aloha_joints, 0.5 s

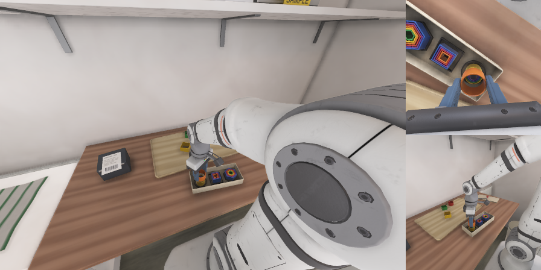R joints -2 -11 138 0 53 -31, 340 10 69, 0 0 -100, -54 84 0, 45. Torso joints 396. Base. Camera 5 121 560, 74 -27 -62, -34 -94 0
[-0.036, -0.184, 2.406, -0.001, 0.923, -0.534, 0.41, 0.396, 0.000, 0.000, 0.000]

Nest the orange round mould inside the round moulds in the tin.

[-0.039, -0.118, 2.472, -0.005, 0.783, -0.527, 0.54, 0.396, 0.000, 0.000, 0.000]
